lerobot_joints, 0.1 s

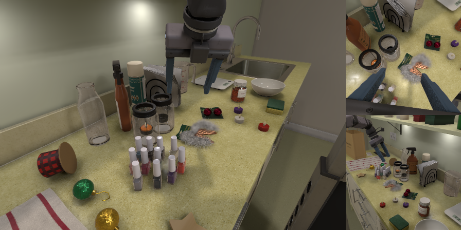R joints 54 44 59 -29 75 -84, 278 -521 212, -34 -32 -88, -60 79 -5, 89. Torso joints 891. Camera 682 -297 388, -72 -49 -49, -56 83 -1
{"j1.pos": 54.3, "j2.pos": 43.8, "j3.pos": 58.9, "j4.pos": -28.8, "j5.pos": 75.2, "j6.pos": -83.8, "grip.pos": 70, "t1.pos": 891.3}

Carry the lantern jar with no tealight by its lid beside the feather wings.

{"j1.pos": 55.9, "j2.pos": 50.7, "j3.pos": 49.9, "j4.pos": -34.2, "j5.pos": 73.7, "j6.pos": -91.9, "grip.pos": 70, "t1.pos": 891.3}
